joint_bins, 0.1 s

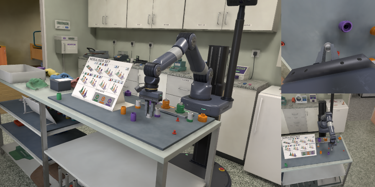R joints -1 58 52 0 70 -6, 661 8 54, 0 0 -100, 11 -99 0, 19. Torso joints 499. Base. Camera 1493 634 421, -75 -62 -25, -65 76 6

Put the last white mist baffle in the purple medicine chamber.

132 117 142 128 125 131 23 128 128 128 128
